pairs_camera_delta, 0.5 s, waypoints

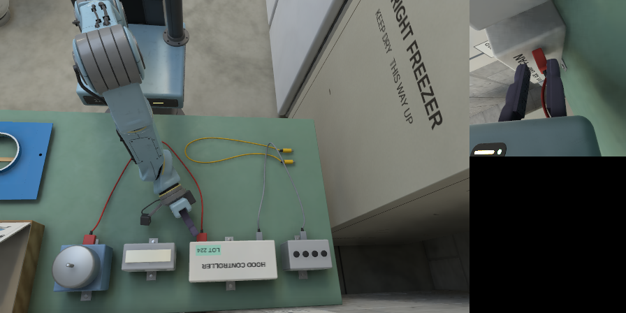R -108 189 796, 50 87 3, -24 10 97, 22. Camera 1653, 12 -39 -91

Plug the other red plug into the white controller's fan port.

position x=+48 y=-63 z=-20 rotation rx=-9.7 ry=-18.3 rz=-11.4
